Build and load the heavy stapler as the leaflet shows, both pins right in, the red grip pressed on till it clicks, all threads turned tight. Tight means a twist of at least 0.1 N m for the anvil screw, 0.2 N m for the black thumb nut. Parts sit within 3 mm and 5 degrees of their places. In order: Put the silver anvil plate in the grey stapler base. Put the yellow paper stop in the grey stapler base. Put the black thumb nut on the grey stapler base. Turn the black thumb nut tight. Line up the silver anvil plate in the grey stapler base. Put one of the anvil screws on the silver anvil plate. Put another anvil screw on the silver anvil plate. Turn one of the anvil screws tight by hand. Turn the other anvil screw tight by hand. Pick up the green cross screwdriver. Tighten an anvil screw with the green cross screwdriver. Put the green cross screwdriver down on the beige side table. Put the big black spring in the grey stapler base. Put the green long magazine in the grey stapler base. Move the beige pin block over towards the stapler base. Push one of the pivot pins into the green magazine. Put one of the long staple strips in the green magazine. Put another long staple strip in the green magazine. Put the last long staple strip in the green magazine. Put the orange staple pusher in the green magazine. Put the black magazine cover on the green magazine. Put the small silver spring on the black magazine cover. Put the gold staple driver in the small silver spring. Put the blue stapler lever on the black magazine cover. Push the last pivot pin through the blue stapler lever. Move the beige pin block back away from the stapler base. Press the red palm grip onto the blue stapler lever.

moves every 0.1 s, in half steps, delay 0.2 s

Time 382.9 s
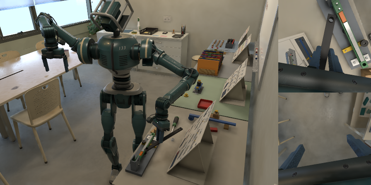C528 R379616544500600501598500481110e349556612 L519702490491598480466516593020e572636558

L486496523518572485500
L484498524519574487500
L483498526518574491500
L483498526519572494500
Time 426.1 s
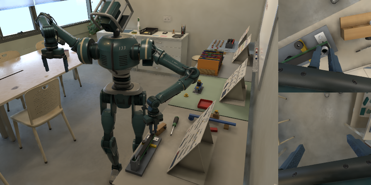C528 R379616544500600501598500481110e349556612 L513716527498600500590501544019e575637564

L504508499501492498500
L505508497
L503506497
hold
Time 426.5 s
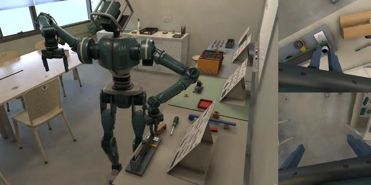C528 R379616544500600501598500481110e349556612 L514716527498600500590501543019e576637564

hold
L500500500500500500500
hold
hold
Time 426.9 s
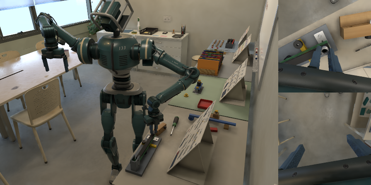C528 R379616544500600501598500481110e349556612 L514716526499600501590501544019e575637563

hold
hold
L501502498500500500512
hold
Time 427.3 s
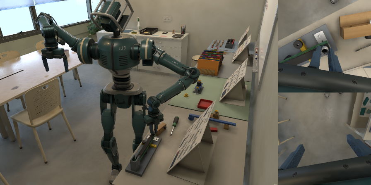C528 R379616544500600501598500481110e349557612 L514716526499600501590501544019e575637563

hold
hold
hold
hold
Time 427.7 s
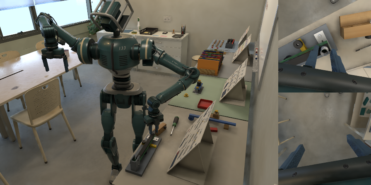C528 R379616544500600501598500481110e349556612 L514716526499600501590501544031e575637563

L505474504500502500507
L516448509
L546436528500498500500
L576438546500494500500
L596456552501490498500
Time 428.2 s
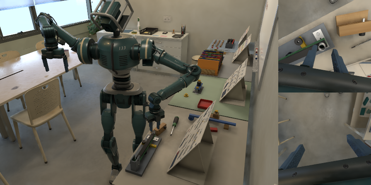C528 R379616544500600501598500481110e349556612 L516709528499600501590501544038e578634565

L609476554501488498500
L613488554500484500500
L615492554500480500500
L615496552501480498500
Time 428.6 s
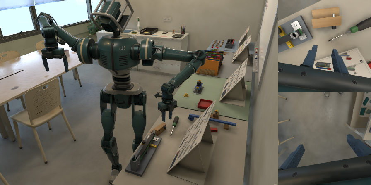C528 R379616544500600501598500481110e349556612 L535701538500600500587500549038e589616583

L616498550501482498500e497428568
L616500550500484500500e492440565
L616500550500484500500
L615500552500482500500
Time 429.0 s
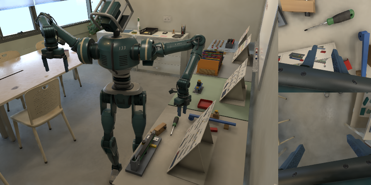C528 R379616544500600501598500481110e349556612 L561700550500600500579500561038e590597600

L616502550501482498500
L616502550501482498500
L614504550498480499500e496498530
L617506549498480499500e501512530
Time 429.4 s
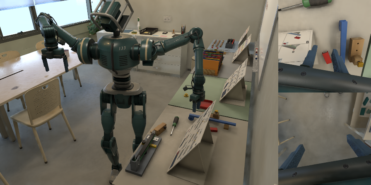C528 R379616544500600501598500481110e349557612 L590700563501600500569500572038e588587610

L617508549501480498500e504522520
L614512545501476498500
L605520540499474497500
L571530527499482497500
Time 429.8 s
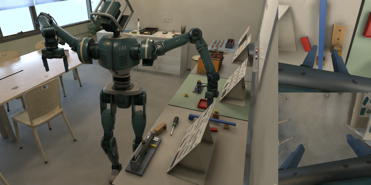C528 R379616544500600501598500481110e349557612 L616701574501600499556500583038e588589616

L536536514501492498500
L513524504
L504508499
hold
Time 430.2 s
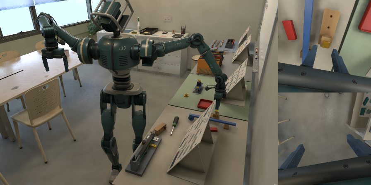C528 R379616544500600501598500481110e349557612 L629708579502600499547500589038e590597615

hold
L497514503500496500500
L494526506
L495528503500498500500
L497524501
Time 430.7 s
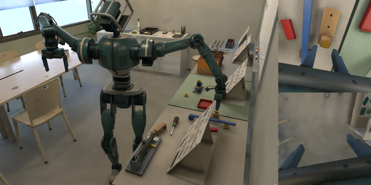C528 R379616544500600501598500481110e349557612 L629709579502600499546500589038e590598614

L499522502
L500520500
hold
hold
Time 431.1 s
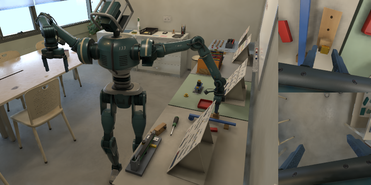C528 R379616544500600501598500481110e349557612 L629715580502600499545500589038e591601611

L500500500
L500500500500500500473
hold
hold
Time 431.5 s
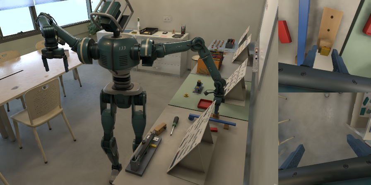C528 R379616544500600501598500481110e349557612 L629716580502600499545500589038e591602610

hold
hold
hold
hold
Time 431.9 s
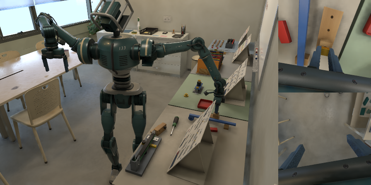C528 R379616544500600501598500481110e349557612 L629716580502600499545500589019e591602610

hold
L500482500
L498462499
L489458496500504500500
L472464489500510500500
L441476474501522503500
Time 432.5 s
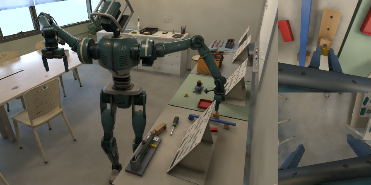C528 R379616544500600501598500481110e349557612 L628711579503600499545500589019e591600612

L412486461501532503500e494472500
L394488451500538500500e495474490
L389486447500542500500e496480486
L386488448502544501500e499490483
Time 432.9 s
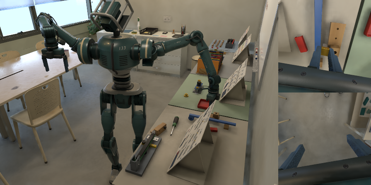C528 R379616544500600501598500481110e349556612 L613706573502600499561499579019e589593614

L386490448501544503500
L388490449501542503500
L388488449500542500500
L386488448500544500500
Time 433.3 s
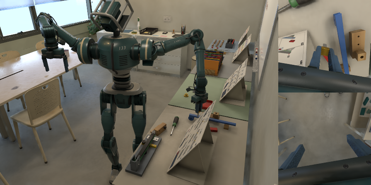C528 R379616544500600501598500481110e349556612 L588703561501600500584499555019e589590610

L386488448501544503500
L389488447501542503500
L389488447499542502500
L386488448500544500500
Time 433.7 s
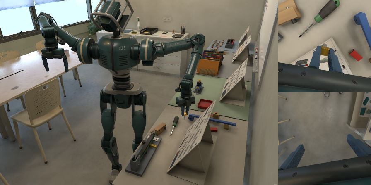C528 R379616544500600501598500481110e349556612 L563701549501600500597499524019e590596602

L386488448500544500500
L387490446499542502500
L389490447499542502500
L390490449500542500500e451574404
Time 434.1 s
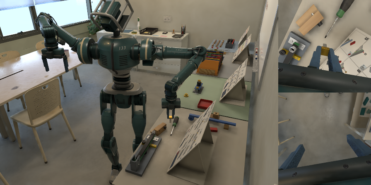C528 R379616544500600501598500481110e349556612 L538698538500600500600500491019e590611587

L398492452500540500500
L431510467500526500500
L466530487499512502500
L489524496
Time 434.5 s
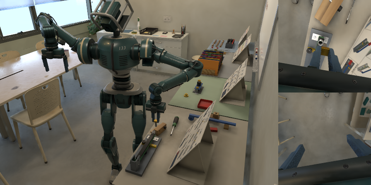C528 R379616544500600501598500481110e349556612 L515696527500600500593500462019e581628567

L498508499
L500500500500500500500
L500500500
hold
L504504501
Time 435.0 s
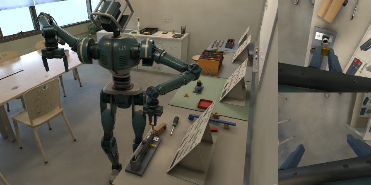C528 R379616544500600501598500481110e349556612 L512700526499600500591501459019e577631563

L505508504497502501500
L505510504
L501510503
L500510500
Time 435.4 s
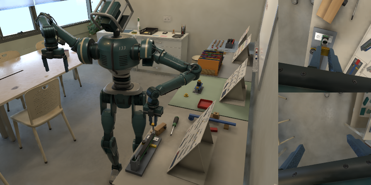C528 R379616544500600501598500481110e349556612 L513701526499600499591500459019e578631564

L500510500
L500510500
L500512500
L500512500
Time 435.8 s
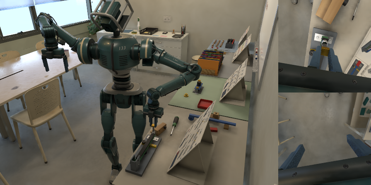C528 R379616544500600501598500481110e349556612 L513704526499600499591501458019e578632564

L500510500
L500510500
L499510502
L497508501
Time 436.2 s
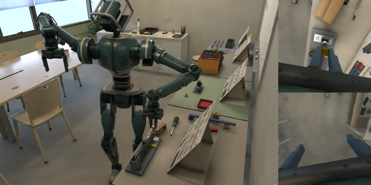C528 R379616544500600501598500481110e349556612 L513706526499600499591501458019e577633564

L498508499
L498510499
L498510499
L498510499
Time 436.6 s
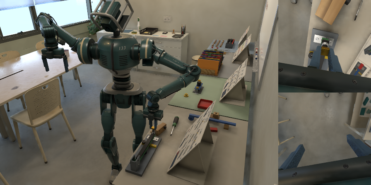C528 R379616544500600501598500481110e349556612 L513708527499600499591501458019e577634564

L500510500
L499510502
L499510502
L499510502
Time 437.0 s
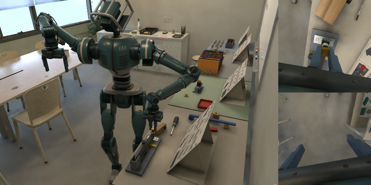C528 R379616544500600501598500481110e349556612 L513711526499600499591501458019e576635564

hold
hold
hold
L499500497499502502513
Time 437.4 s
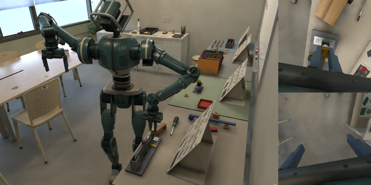C528 R379616544500600501598500481110e349556612 L513712527499600499591501458019e576636564

hold
L500500500500500500500
hold
hold
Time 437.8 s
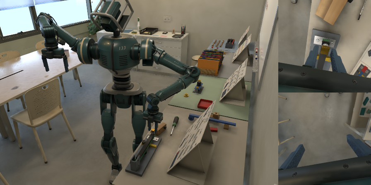C528 R379616544500600501598500481110e349556612 L512712526498600498591501458032e576636564

hold
L500500500500500500481
hold
hold
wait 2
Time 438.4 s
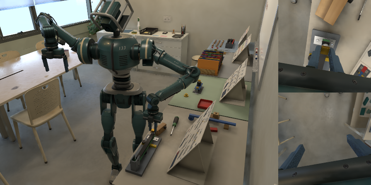C528 R379616544500600501598500481110e349556612 L512712527498600498591501458020e576636564

L501500498
L499500497
L497500495
hold
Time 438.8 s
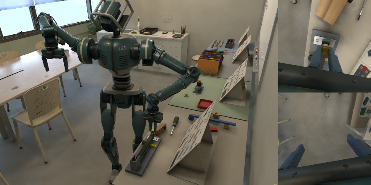C528 R379616544500600501598500481110e349556612 L513712526498600499591501458019e576636564

hold
L498500499
hold
L499500497
hold
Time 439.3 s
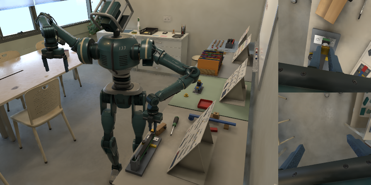C528 R379616544500600501598500481110e349556612 L512712526498600499591501458019e576636563

L499500497
L499500497
hold
hold
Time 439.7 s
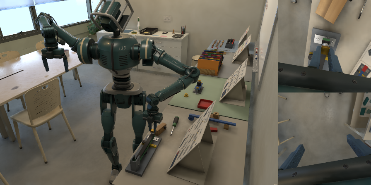C528 R379616544500600501598500481110e349556612 L512712526498600499591501458019e575636563

hold
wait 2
L500500500
L501500503
L503500505
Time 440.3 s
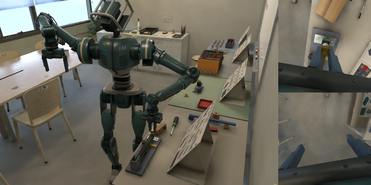C528 R379616544500600501598500481110e349556612 L512712525498600499591501458019e575636563

hold
L501500503
hold
hold
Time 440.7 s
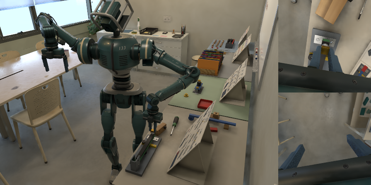C528 R379616544500600501598500481110e349556612 L512712526498600498591501458019e576636563

L500500500500500500513
hold
hold
hold
